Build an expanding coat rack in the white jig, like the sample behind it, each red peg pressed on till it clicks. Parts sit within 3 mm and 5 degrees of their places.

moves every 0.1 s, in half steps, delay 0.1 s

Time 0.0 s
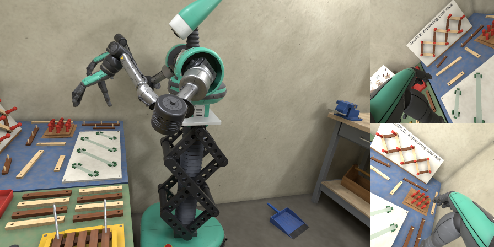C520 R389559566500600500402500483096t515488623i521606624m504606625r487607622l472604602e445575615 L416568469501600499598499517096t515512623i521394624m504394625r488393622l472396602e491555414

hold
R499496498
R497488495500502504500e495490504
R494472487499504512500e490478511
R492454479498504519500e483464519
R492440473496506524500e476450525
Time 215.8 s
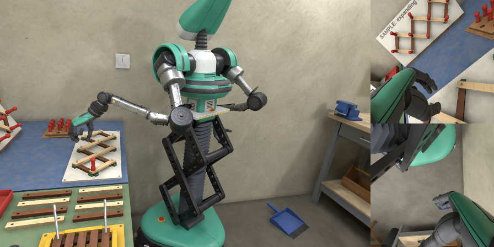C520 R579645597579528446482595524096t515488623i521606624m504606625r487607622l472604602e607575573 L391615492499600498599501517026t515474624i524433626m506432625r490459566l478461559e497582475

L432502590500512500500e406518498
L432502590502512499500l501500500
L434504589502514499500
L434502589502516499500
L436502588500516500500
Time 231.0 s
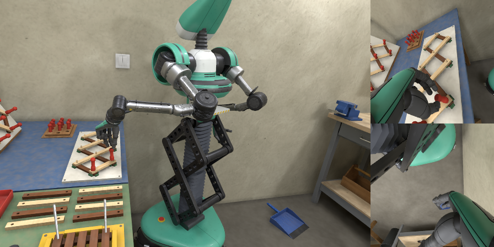C520 R579645597579528446482595524096t515488623i521606624m504606625r487607622l472604602e607575573 L430614478506600496570493429020t515471625i524435625m506436625r490459565l478460558e523563476

Lt500496500i500503500m500502500r500501501l501501502
Lt501494500i500505500m500504500r500501501
Li500505500
Lt500495500i500506500m500504501
Lt500495500i500506500m500504500
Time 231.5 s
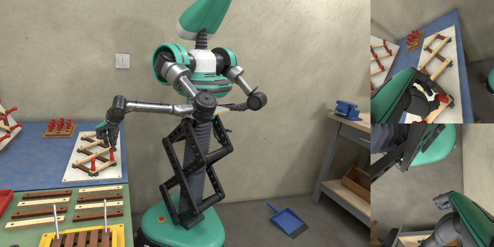C520 R579645597579528446482595524096t515488623i521606624m504606625r487607622l472604602e607575573 L430614478506600497570493429010t515465625i524441626m506440625r490460566l479461560e523563476

Lt500495500i500506500m500505500
Lt500495500i500506500m500505500
Lt500495500i500505500m501505500
Lt500496500m500505500
L501506502t500496499i499503499m500501499
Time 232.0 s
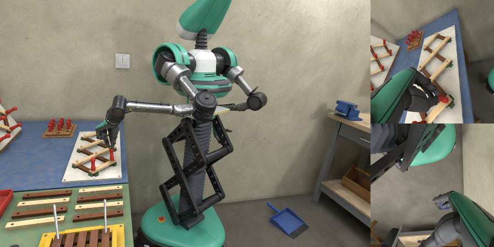C520 R579645597579528446482595524096t515488623i521606624m504606625r487607622l472604602e607575573 L430614478506600497570493429000t515459625i524448626m506447625r490460566l479461560e523563476

L501514502t501491497i498505498m500503498r500500498l500500498
L500518500t501485495i498507497m500506497r500500497l501500497
L500518500t501488496m500504499
L500524500t501492497i499504498m500501500r500500497l501499497
L499528498i499504499r500500497
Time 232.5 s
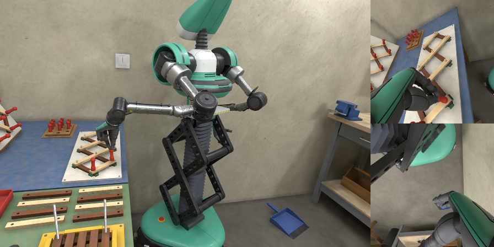C520 R579645597579528446482595524096t515488623i521606624m504606625r487607622l472604602e607575573 L430617478506600496570493429000t515457624i524450625m506450623r490460563l479461557e523564476

Lr500499498
Ll500499499
hold
hold
L499512498
L496502500t501493498
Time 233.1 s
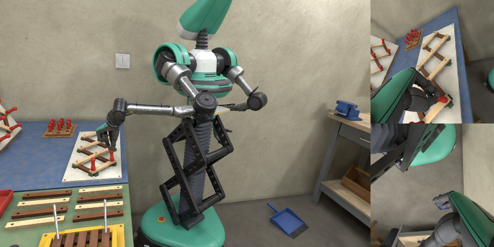C520 R579645597579528446482595524096t515488623i521606624m504606625r487607622l472604602e607575573 L430617478506600496570493429000t515457624i524450626m506450623r490459561l479459555e523564476

L481490507502498499500t501498499i500498500m500496502r500500501l500501501e487516500
L464480517t500509500i500490501m500489502r500500502l501501503e470538501
L437482535502496499500t500515500i501485500m500485501l500501504e444562503
L415492549500494500500t500516501i500484501m500487501r500500502l500501504e426558493
L401500556500490500500t500510500i500490499r500500502l500500502
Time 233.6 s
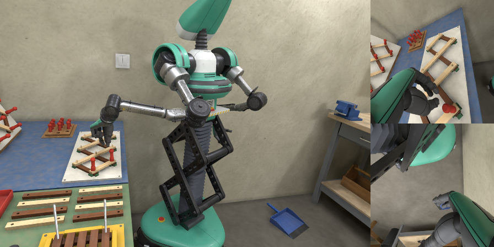C520 R579645597579528446482595524096t515488623i521606624m504606625r487607622l472604602e607575573 L418614484506600497572493431018t515469624i525437626m506435625r490459563l479461559e512574476

L399504557499488503500r500500502
L400502561499486503500r500500502
L404502564499484503500
L406502567499480503500
L407502569500476504500
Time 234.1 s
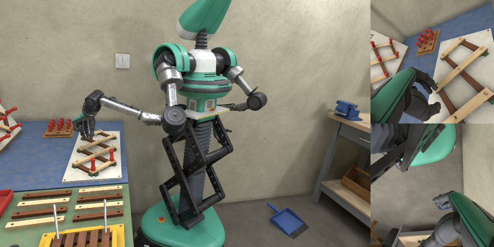C520 R579645597579528446482595524096t515488623i521606624m504606625r487607622l472604602e607575573 L393615500506600497581493442025t515473624i524433625m506433626r490460566l479461559e489581473

L407502573500474504500
L409504574501474502500
L409502574501472502500
L412502575500470504500
L413504577500468504500
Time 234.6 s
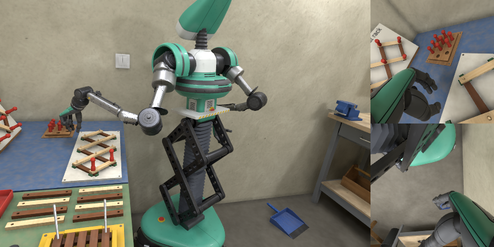C520 R579645597579528446482595524096t515488623i521606624m504606625r487607622l472604602e607575573 L369616519505600499593495463025t515473624i524433625m506433626r490460566l479461559e465585479

L414504579500466504500
L416504580500464504500
L422504582500462504500
L426504582502462504500
L431504579502462504500
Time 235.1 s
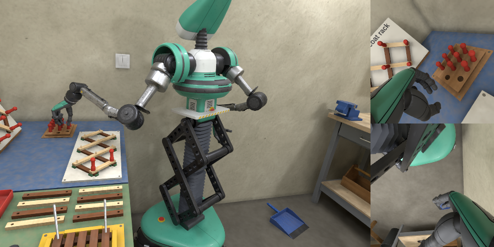C520 R579645597579528446482595524096t515488623i521606624m504606625r487607622l472604602e607575573 L348617539503600500600497495025t515473624i524433625m506433626r490460566l479461559e443587495

L437504577502462504500
L441506572502462504500
L453506560501468502500
L467508547499476503500
L482510528
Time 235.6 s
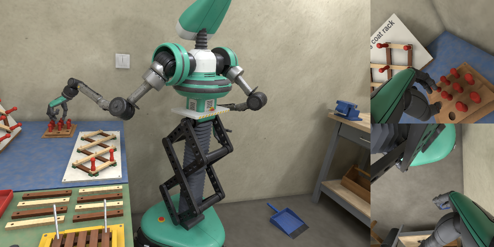C520 R578645597579528446482595524096t515488623i521606624m504606625r487607622l472604602e607575573 L334618554500600501597499525025t515473624i524433625m506433626r490460566l479461559e430584516

L494510512501496502500
hold
hold
hold
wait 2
L503516501497500499500
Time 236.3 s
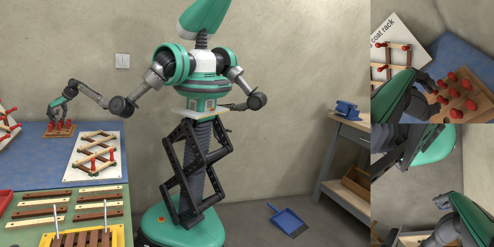C520 R579645597579528446482595524096t515488623i521606624m504606625r487607622l472604602e607575573 L334619556500600501596500527025t515473624i524433625m506433626r490460566l479461559e430584518

L504532500
L504536500
L502530499
L500516500
hold
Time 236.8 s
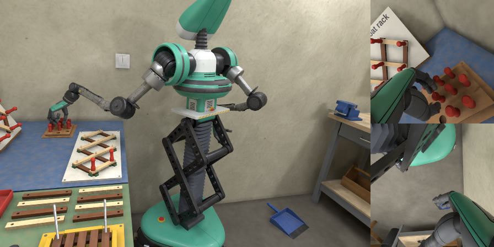C520 R579645597579528446482595524096t515488623i521606624m504606625r487607622l472604602e607575573 L334626556500600500596500527025t515473624i524433625m506433626r490460566l479461559e431586518

hold
Lt500496500i500504500m500506499
L500500500
Lt500496500i500504500m500505500
Lt500497500i500504500m500504500
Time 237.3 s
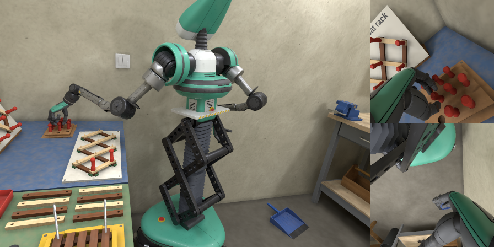C520 R579645597579528446482595524096t515488623i521606624m504606625r487607622l472604602e607575573 L334626556500600500596500527018t515470624i524436625m506438625r490460566l479461559e431586518

Lt500497500i500504500m500504500
Lt500497500i500504500m500505500
Lt499500500i499500500m500501500
Lt500494498i499502499m500502499r500500499
Lt501487496i499504498m500504497r500500497l500500497
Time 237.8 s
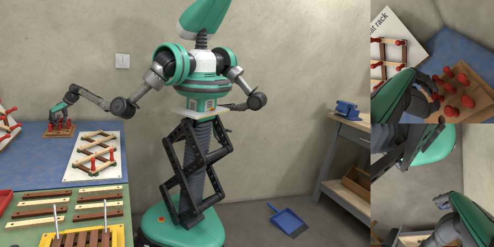C520 R579645597579528446482595524096t515488623i521606624m504606625r487607622l472604602e607575573 L334626556500600500596500527015t515470625i524439625m506441626r490460566l479461559e431586518

Lt502484495i499507498m499507497l501500497
L500496500r500500497
L500490500t501486496i498508498r500500497l501499498
L500478500m500507497l500500498
L500464500r500500497l500500498
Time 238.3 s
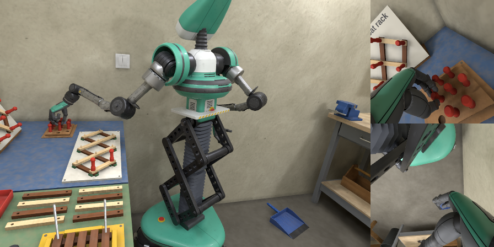C520 R579645597579528446482595524096t515488623i521606624m504606625r487607622l472604602e607575573 L334625556500600500596500527011t516467624i524439625m505441625r490460562l479460556e431585518

L500452500r500500497l500500498
L500444500
L500454500r500499497l500499498
L500476500
hold
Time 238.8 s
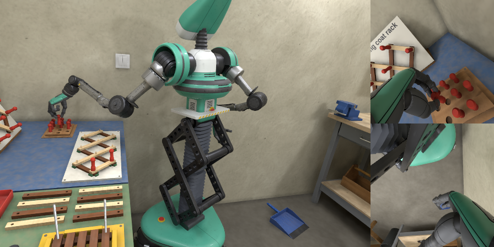C520 R579645597579528446482595524096t515488623i521606624m504606625r487607622l472604602e607575573 L334614556500600500596500527012t516467624i523439625m506441625r490459558l479460553e429584518

Lt500487496r499499499l500499499
hold
L506494490
L518484474r500498499l500500499
L536484450
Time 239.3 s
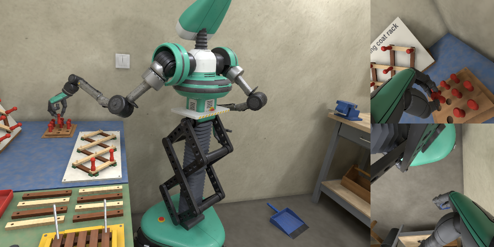C520 R578645597579528446482595524096t515488623i521606624m504606625r487607622l472604602e607575573 L335613555500600500596500527012t515467624i523439625m506441625r490458556l478458552e430584516

L551492427
L563498410
L568500401502500499500
L570500400e577514419
L570502400
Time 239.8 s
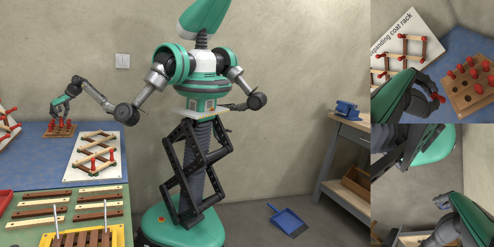C520 R579645597579528446482595524096t515488623i521606624m504606625r487607622l472604602e607575573 L349611534499600501596500527012t515467624i523439625m506441625r490457556l478459551e446589497

L571502402
L571502402502500499500
L570502400
L572502399
L571500402
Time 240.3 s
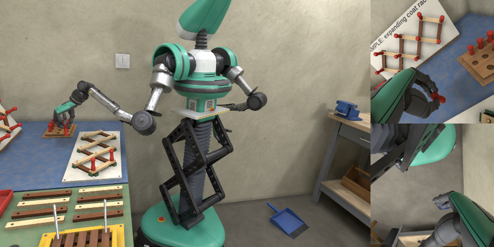C520 R579645597579528446482595524096t515488623i521606624m504606625r487607622l472604602e607575573 L367612509499600502597500526012t515467624i523439625m506441625r490457556l478459551e469591484

L571500402502500499500
L568502401e590486479
L570502400e587480483
L569500403
L569502407
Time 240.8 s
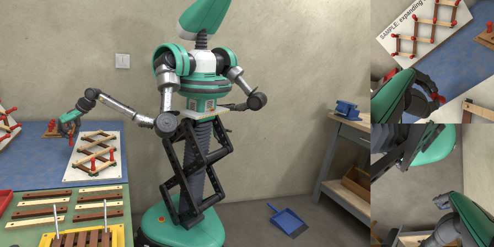C520 R579645597579528446482595524096t515488623i521606624m504606625r487607622l472604602e607575573 L385612484499600503597500526012t515467624i523439625m506441625r490457556l478459551e492587480

L558508421502500499500
L540516443t499487496m500506497
L522520467
L509516487
L502508499
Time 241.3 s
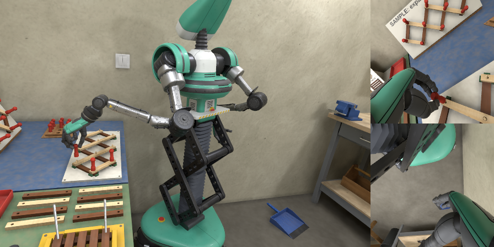C520 R579645597579528446482595524096t515488623i521606624m504606625r487607622l472604602e607575573 L396615468500600504597499526012t514467624i523439625m506441625r490457556l478459551e502585481

hold
hold
hold
L499502498501498502500
L499504498
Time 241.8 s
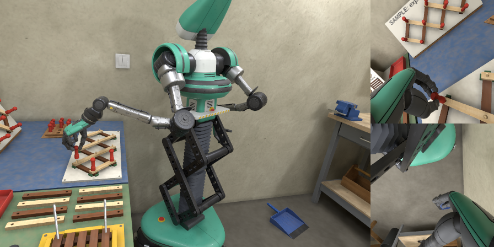C520 R579645597579528446482595524096t515488623i521606624m504606625r487607622l472604602e607575573 L396616468499600505597500526012t514467624i523439625m506441625r490457556l478459551e502585481

L500508500
L500510500
L500512500
L500512500
L500512500
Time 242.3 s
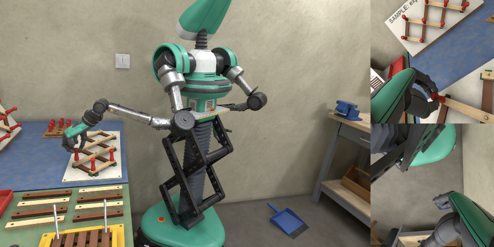C520 R579645597579528446482595524096t515488623i521606624m504606625r487607622l472604602e607575573 L396618468499600505596500526012t514467624i523439625m506441625r490457556l478459551e502586482

L500512500
hold
hold
hold
L500500500
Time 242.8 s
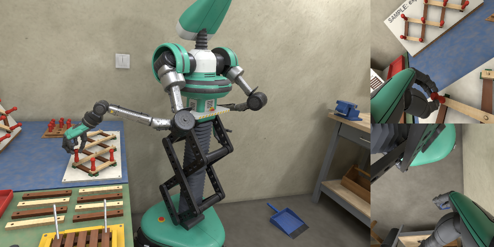C520 R579645597579528446482595524096t515488623i521606624m504606625r487607622l472604602e607575573 L396619468499600505596500526012t514467624i523439625m506441625r490457556l478459551e502586482

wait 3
L500500500
hold
Lt501487496i499508497m500506498
hold
hold
Lt501494498i499504499m500503499
Lt500501500i499500500m500500499
Li500499500m500499500
Lt500501500i500498500m500498500
Lt500502500i500498500m500497500
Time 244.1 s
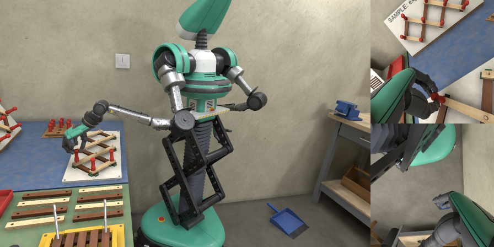C520 R579645597579528446482595524096t515488623i521606624m504606625r487607622l472604602e607575573 L396619468499600505596500526015t514469624i524438625m506440625r490457556l478459551e502586482

Li500498500
hold
Li500499500m500498500r500502504l500501503
L500486500m500498500r500501503
L499468503t501500500i500501500m500499500r500502507l501502506
L499466503t501495500i500505500m500504500r500502508l501501507
